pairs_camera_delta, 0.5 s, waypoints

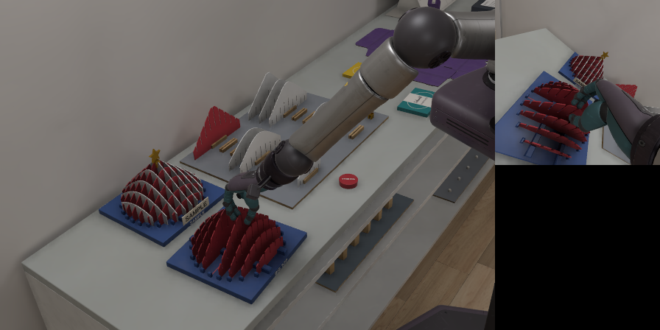R -14 116 1371, -3 80 60, -82 -36 45, 18, tips 15 30 124, 23 63 126, 6 63 126, -10 41 63, -22 40 58. Base. Camera 997, -7 -82 -57

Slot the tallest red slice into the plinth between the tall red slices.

position x=-2 y=-16 z=-9 rotation rx=+0.0 ry=+0.2 rz=-0.3 grip=+1 thumb thumb_x=+0 thumb_y=+0 thumb_z=+0 index index_x=+0 index_y=+0 index_z=+0 middle middle_x=+0 middle_y=+0 middle_z=+0 ring ring_x=+0 ring_y=-1 ring_z=+3 little little_x=+1 little_y=-1 little_z=+1 | base forward=+0 left=+0 turn_left=+0.0
